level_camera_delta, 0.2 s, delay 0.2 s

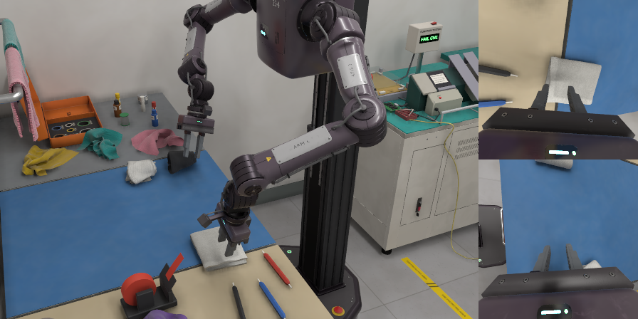R -158 843 1489, -15 88 -44, -86 -34 -39, 30. L -41 894 1092, -19 95 25, -40 -31 86, 37. Base. Camera 1744, 0 50 86, 100 1 0

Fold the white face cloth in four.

R500500500 L500542494487503486503 B500500500
